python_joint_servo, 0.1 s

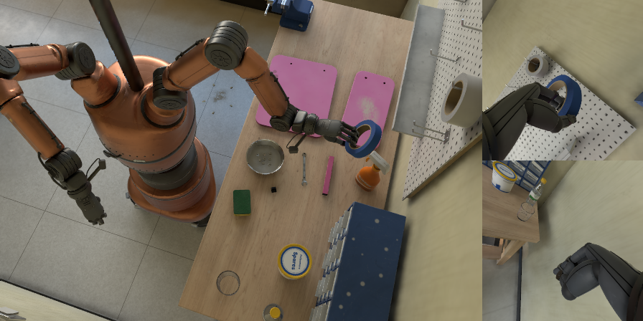R joints -15 38 22 105 -60 23 34, 461 118 320, -1 0 -100, 71 70 -1, 0, tips 18 37 67, 14 40 105, 5 36 63, -8 34 56. L joints 112 12 24 120 -4 -68 -4, 56 760 417, 4 87 -49, -5 -49 -87, 10, tips 13 -25 105, 17 -49 105, 4 -47 105, -11 -51 102. Torso joints 293. Camera 643 626 1519, -37 -13 -92, -31 95 -1
right.servo_j([-0.270, 0.667, 0.389, 1.835, -1.040, 0.405, 0.594])
right.gripper.move(0.000)
right.move_thumb(0.018, 0.037, 0.067)
right.move_index(0.014, 0.040, 0.105)
right.move_middle(0.005, 0.036, 0.063)
right.move_ring(-0.008, 0.034, 0.056)
left.servo_j([1.949, 0.201, 0.419, 2.094, -0.078, -1.183, -0.069])
left.gripper.move(0.010)
left.move_thumb(0.013, -0.025, 0.105)
left.move_index(0.017, -0.049, 0.105)
left.move_middle(0.004, -0.047, 0.105)
left.move_ring(-0.011, -0.051, 0.102)
torso.move(0.293)

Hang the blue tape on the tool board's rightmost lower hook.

right.move_thumb(0.018, 0.038, 0.068)
right.move_index(0.014, 0.041, 0.105)
right.move_middle(0.005, 0.036, 0.062)
right.move_ring(-0.008, 0.033, 0.056)
left.servo_j([1.955, 0.246, 0.400, 2.048, -0.100, -1.341, -0.059])
left.gripper.move(0.000)
left.move_thumb(0.012, -0.050, 0.094)
left.move_index(0.017, -0.033, 0.098)
left.move_middle(0.004, -0.039, 0.102)
left.move_ring(-0.010, -0.047, 0.101)
